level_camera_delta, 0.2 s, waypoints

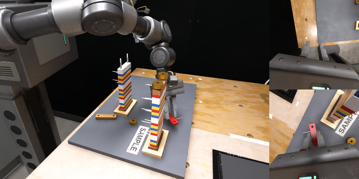R 126 378 503, 14 93 -35, -93 1 -36, 19. L 23 218 993, 23 95 -18, -62 0 -79, 29. Base. Camera 436, 0 48 88, 100 1 0

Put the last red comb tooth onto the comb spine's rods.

R486461510499470500491 L500500500 B500500500
